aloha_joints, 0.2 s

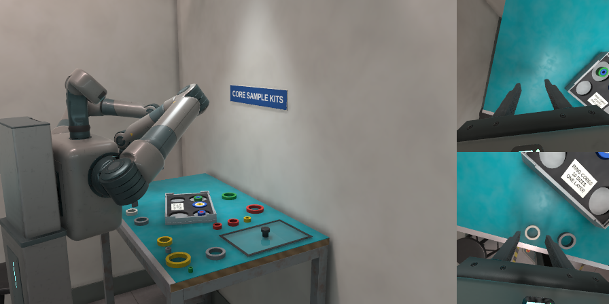R joints 119 -16 -104 113 -70 61 -55, 306 182 55, 1 -1 -100, -7 -100 1, 68. L joints 125 58 -120 111 106 -84 63, 540 364 127, 0 0 -100, 26 -97 0, 64. Torso joints 567. Camera -435 -1243 612, 65 73 -22, 74 -67 -1
[2.176, 1.010, -2.090, 1.939, 1.855, -1.471, 1.093, 0.50, 2.082, -0.279, -1.810, 1.979, -1.228, 1.061, -0.960, 0.53, 0.567]

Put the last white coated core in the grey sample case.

[2.177, 1.009, -2.089, 1.939, 1.856, -1.471, 1.093, 0.50, 2.076, -0.287, -1.818, 1.976, -1.240, 1.051, -0.955, 0.53, 0.567]
